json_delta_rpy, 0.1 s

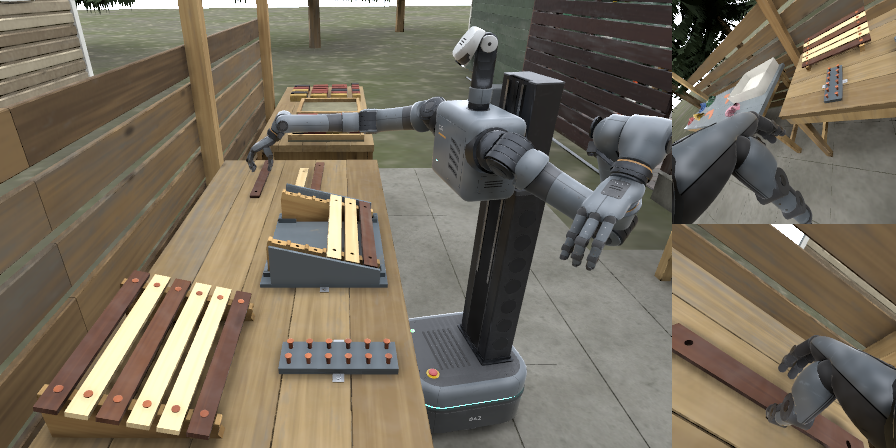R 704 -555 39, 2 8 -100, 98 -19 0, 50, tips 17 14 124, 27 80 125, 6 80 124, -16 80 121. L 100 599 264, 0 -1 -100, -87 -49 1, 96, tips 17 13 122, 29 -106 123, 6 -107 125, -18 -107 121. Base. Camera 692 1239 702, -15 -87 -47, -99 17 -1

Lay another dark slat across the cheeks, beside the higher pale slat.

{"right": {"position": {"x": 0.2, "y": 0.0, "z": -4.3}}}
